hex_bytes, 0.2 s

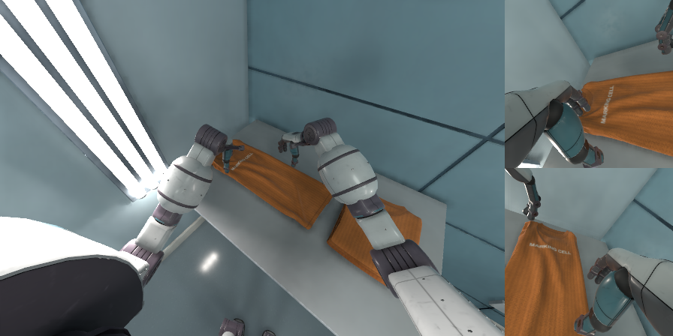R 171 590 595, 0 100 0, -37 0 93, 84, tips 21 6 153, 30 111 155, 5 111 155. L -115 592 567, 0 100 0, 1 0 -100, 85, tips 22 -6 153, 30 -111 155, 6 -111 154. Base. Head 17 49. Camera 747, 0 75 66, 100 0 0

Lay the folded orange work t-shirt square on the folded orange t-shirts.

7B688C86E81280570A4497FF7F48008008008008008008008E587286780381469E4287F880D8008007ED800800800800800800800800800
